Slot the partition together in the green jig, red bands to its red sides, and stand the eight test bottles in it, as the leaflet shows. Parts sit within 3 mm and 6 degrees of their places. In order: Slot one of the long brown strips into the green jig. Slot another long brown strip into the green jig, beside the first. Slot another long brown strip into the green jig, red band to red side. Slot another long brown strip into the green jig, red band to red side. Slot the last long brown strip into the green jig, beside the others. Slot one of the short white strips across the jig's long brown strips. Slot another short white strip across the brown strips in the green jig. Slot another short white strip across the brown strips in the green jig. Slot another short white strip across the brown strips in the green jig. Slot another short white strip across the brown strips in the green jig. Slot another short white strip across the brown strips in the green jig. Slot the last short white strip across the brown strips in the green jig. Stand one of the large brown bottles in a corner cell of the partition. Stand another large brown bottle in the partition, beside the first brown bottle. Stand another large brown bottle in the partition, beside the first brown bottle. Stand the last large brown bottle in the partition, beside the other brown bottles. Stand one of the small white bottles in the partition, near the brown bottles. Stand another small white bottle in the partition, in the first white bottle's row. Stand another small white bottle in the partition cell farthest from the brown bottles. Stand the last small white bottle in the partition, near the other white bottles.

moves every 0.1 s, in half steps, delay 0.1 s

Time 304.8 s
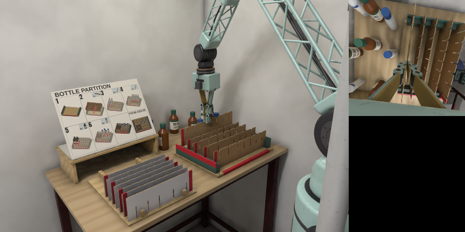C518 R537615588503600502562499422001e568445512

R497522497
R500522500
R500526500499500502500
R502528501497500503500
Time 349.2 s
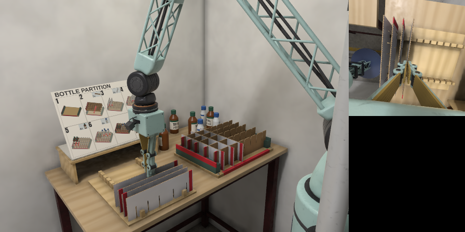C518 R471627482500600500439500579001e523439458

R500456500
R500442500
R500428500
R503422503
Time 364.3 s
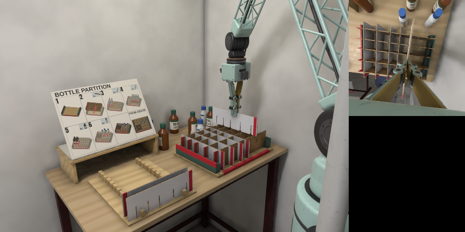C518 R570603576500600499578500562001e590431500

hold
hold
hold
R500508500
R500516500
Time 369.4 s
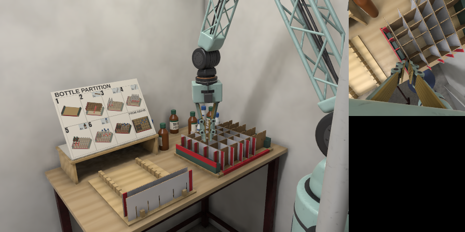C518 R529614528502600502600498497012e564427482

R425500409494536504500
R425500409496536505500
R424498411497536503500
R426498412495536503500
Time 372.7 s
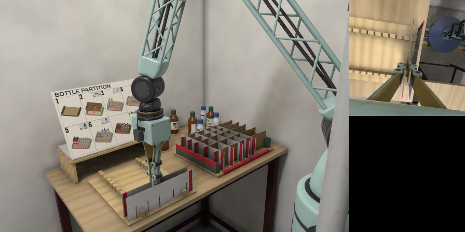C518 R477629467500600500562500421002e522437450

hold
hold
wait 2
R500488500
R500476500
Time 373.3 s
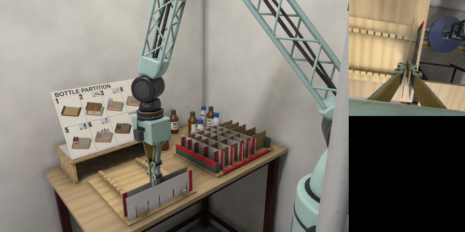C518 R477629467500600500562500421001e522437450

R500466500
R500466500
R500456500
R500442500500500500500
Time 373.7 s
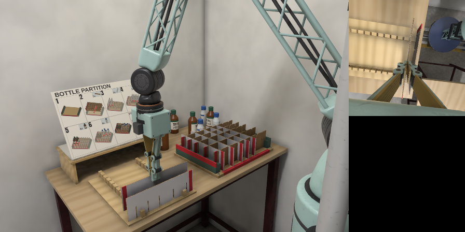C518 R477622467500600500562500421001e527433448

R500426500
R501420503
R511432512501496498500
R523450527501490498500
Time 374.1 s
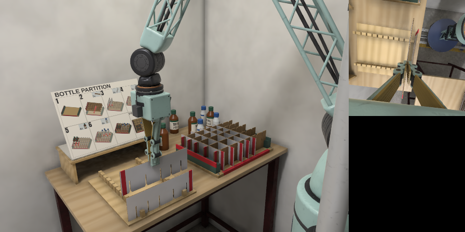C518 R477607468499600500562501421001e539426444

R544468551499480497500
R562476573499472497500
R571484585500470500500
R573490585503470499500
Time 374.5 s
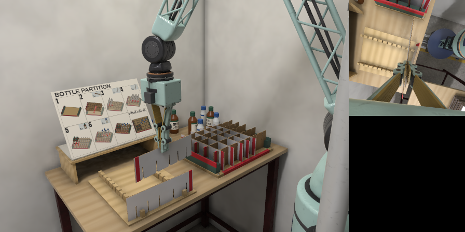C518 R487600479499600499574500433001e549421446

R575492584503468497500
R575494586504466495500
R575492586506466496500
R575494586506468496500
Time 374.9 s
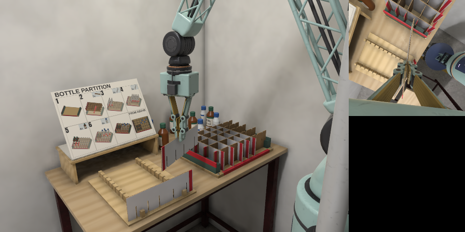C518 R503598497498600498588500452001e559419454

R576494587506468496500
R574494588503468497500
R575492586503468497500
R575494586504468495500
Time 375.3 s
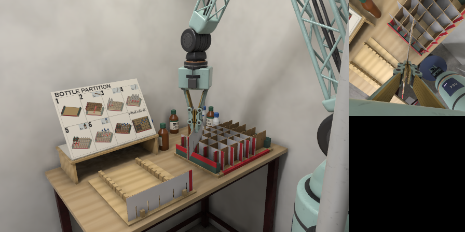C518 R519596515498600498597502474001e568418462

R575494586506466496500
R575494586506466496500
R575492586506468496500
R575494586504468495500
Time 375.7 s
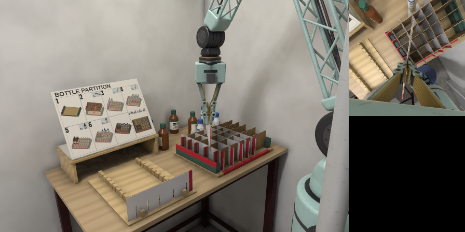C518 R534595532498600498600502498001e576419470

R575494586504468495500
R574494588504468495500
R575494586506468496500
R575494586503466497500
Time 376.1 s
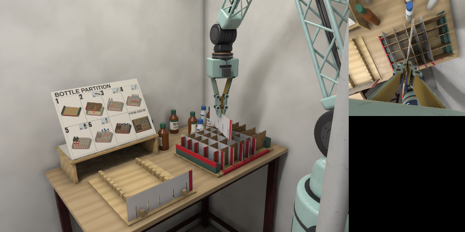C518 R550593550498600498598502522001e583421478

R575494586503466497500
R576494589503468497500
R574498588504468495500
R573500585506468496500
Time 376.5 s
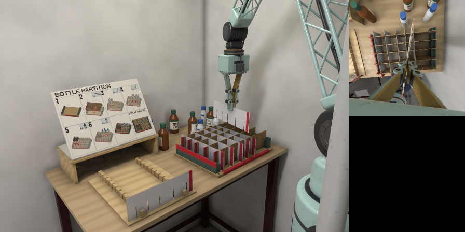C518 R566592568498600498589502545001e590424488

R566510575505472497500
R555520563503478497500
R533538541503486497500
R511550516
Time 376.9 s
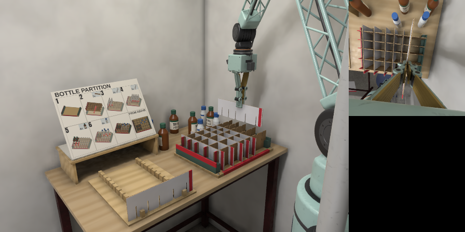C518 R579594582499600498579502561001e596429498

R501548503505498497500
R497536501
R498522499
hold
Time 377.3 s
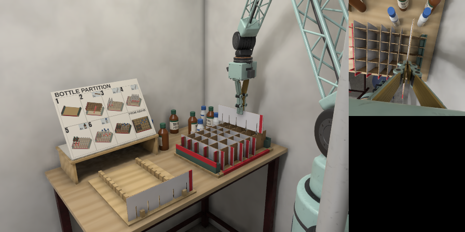C518 R579603583500600500578500562001e595432504

R500502500
hold
hold
R500508500
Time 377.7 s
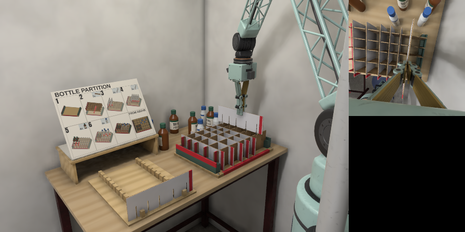C518 R579604583500600500578500562001e595433504

R500516500
R500522500
R500522500
R500528500
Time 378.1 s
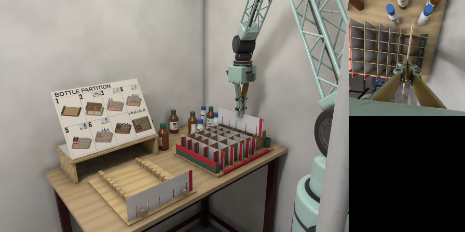C518 R579607583500600500578500562001e594434506

R500536500
R500546500
R500552500
R500554500
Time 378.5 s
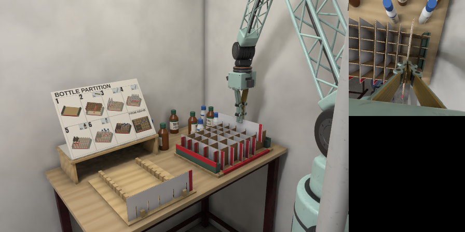C518 R579615584500600499578500562001e593438511

R500552500
R500542500
R500532500
R500522500
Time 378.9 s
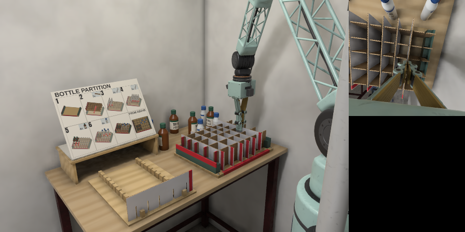C518 R579626583500600499578500562001e592443518

R500514500
hold
R501502498
hold
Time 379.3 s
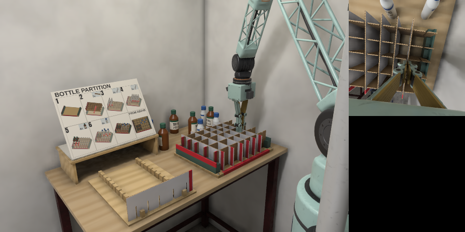C518 R579628584500600500578500562001e592445520

hold
R500500500
hold
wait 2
R500500500500500500510
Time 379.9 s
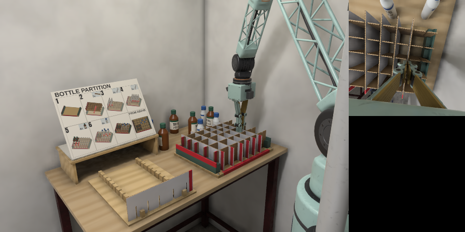C518 R579628583500600500578500562001e592445520

R500500500500500500506
hold
hold
hold
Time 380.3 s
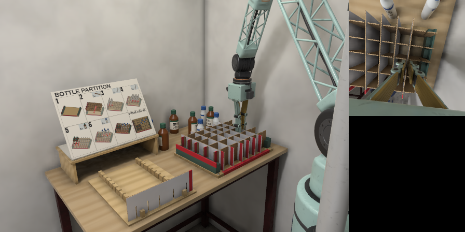C518 R579628583500600500578500562012e592445520

hold
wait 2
R500480500
R498462499
R492448491500498500500
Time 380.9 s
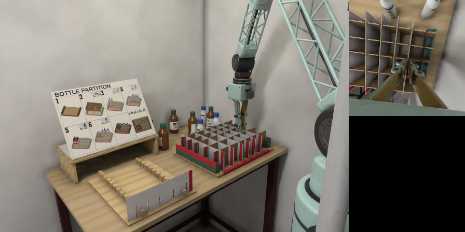C518 R579627584500600500578500562012e592444519

R484452480500492500500
R467464455498482499500
R449476432498474499500
R434488419498470499500
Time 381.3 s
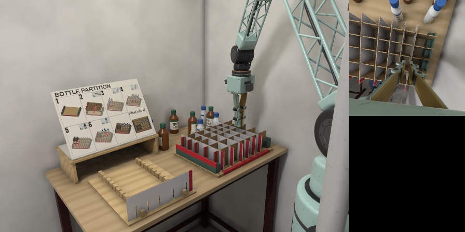C518 R576617579500600500574500567012e591437510

R431492411498468499500
R429498411498466499500
R429498409497466501500
R429498409497466503500
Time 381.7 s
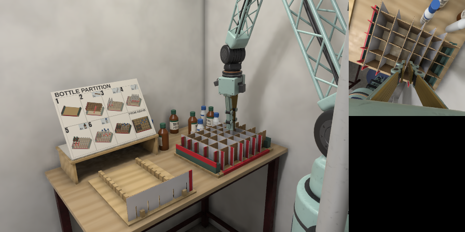C518 R561615561501600501557498582012e582432499

R431498410497468503500
R431500410495468503500
R429500409496466501500
R429498411495466503500
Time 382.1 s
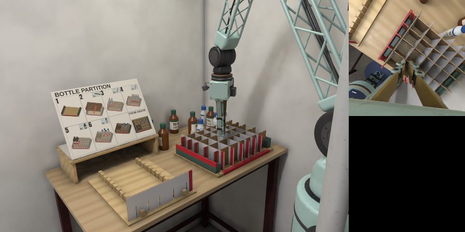C518 R547615542501600502535498593012e573428489

R429498409495466503500
R431498411495466503500
R429498409497466503500
R429498411497466503500
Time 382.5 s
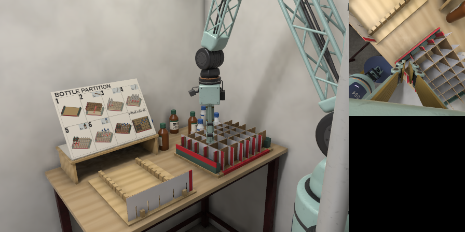C518 R532614523502600502511498599012e564426478

R429500409495466503500
R429500409495466503500
R429500409495468503500
R429498409494468504500
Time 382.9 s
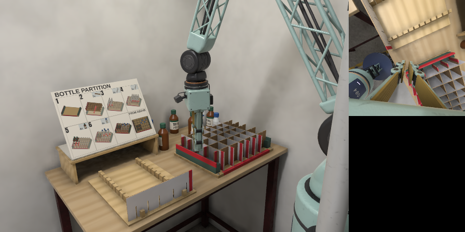C518 R517614505502600502486498599012e555424466

R429500411494466504500
R429498409493466502500
R427498408493466502500
R427502410495466503500
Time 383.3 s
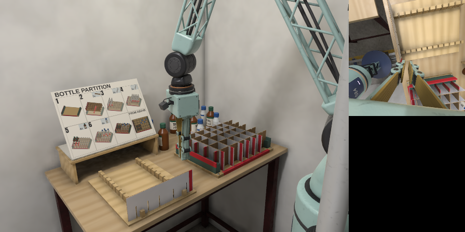C518 R502613486502600502463499593012e547424455

R432508412495468503500
R443520424495472503500
R455528445494478504500
R474534470
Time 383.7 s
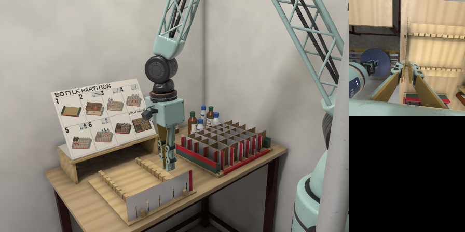C518 R489615468502600502443499582012e538426445

R489532488
R498522499495500503500
hold
R499502502
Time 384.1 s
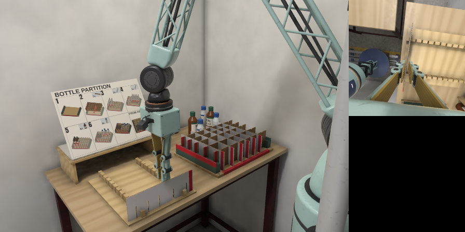C518 R485621464501600501439500579012e532430446

hold
hold
hold
R501512498
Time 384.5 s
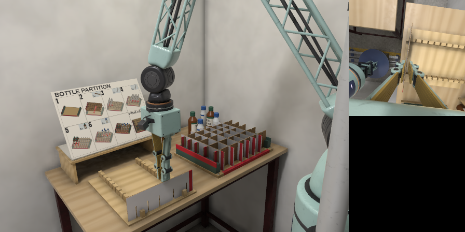C518 R485621464500600500439500579012e532430446

R501524498
R500530500
R499526502
R500522500
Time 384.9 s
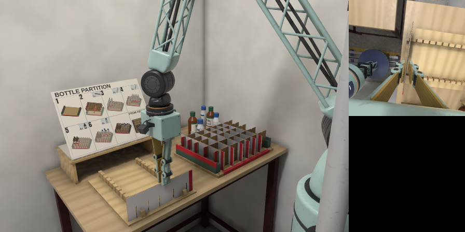C518 R485625464500600500439501579012e528432448

R500520500
R500512500
hold
hold
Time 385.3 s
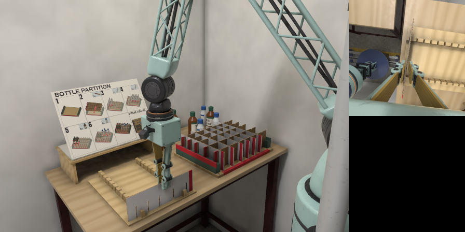C518 R485629464500600500439500579012e525435449

R501498498500500500488
hold
R500500500
hold
